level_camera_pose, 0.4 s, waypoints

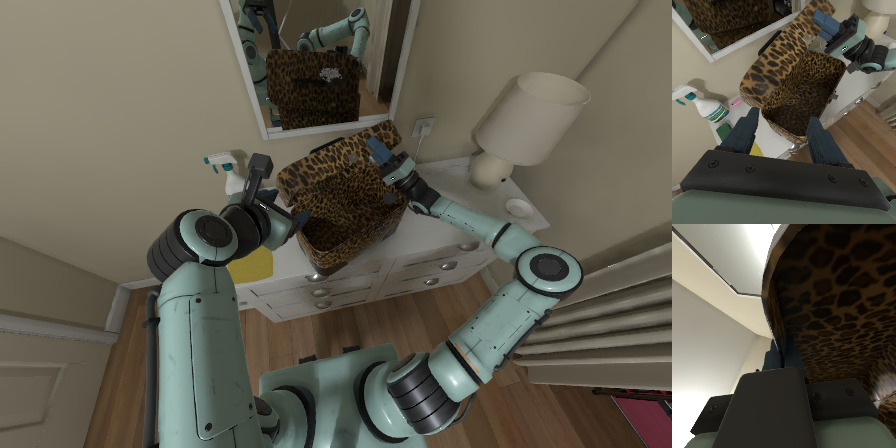R 93 397 512, -72 -49 49, -29 86 43, 8. L -94 358 271, 24 64 73, 84 24 -48, 67. Camera 788, 0 84 54, 100 0 0
R523599378428451549471586543008 L477590318524564573584524452067

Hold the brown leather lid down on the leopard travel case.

R527602373430443543467580550042 L485590327524570567579526445063
